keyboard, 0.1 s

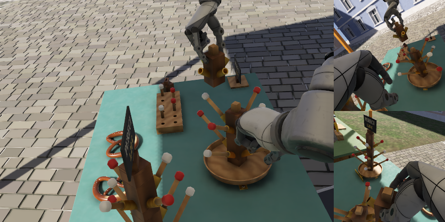R 76 405 880, 25 91 -33, -85 4 -53, 25, tips 14 21 134, 17 75 136, 7 48 68, -12 47 60. L 128 450 513, 0 96 29, 50 25 -83, 12, tips 15 -31 134, 16 -71 136, 7 -47 80, -11 -44 71. Base. Camera 772, -7 54 84, 99 13 0

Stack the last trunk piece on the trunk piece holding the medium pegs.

R> d11 f2 s16 k1 q3 x15
